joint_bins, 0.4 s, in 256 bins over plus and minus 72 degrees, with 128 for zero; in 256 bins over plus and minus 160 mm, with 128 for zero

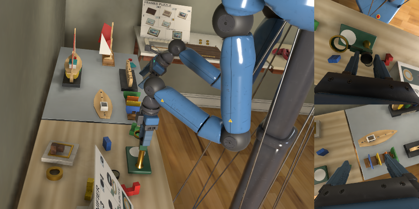R joints -21 0 115 2 -81 163, 514 -43 228, 51 23 -83, 58 -80 14, 94. L joints 4 -24 129 0 -105 48, 284 230 151, 0 1 -100, -79 62 0, 40. Torso joints 789. Base. Camera -249 1132 895, 43 -76 -49, -81 -56 17

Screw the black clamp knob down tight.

128 128 128 128 128 128 255 129 128 128 129 128 218 108 128 128 128 128
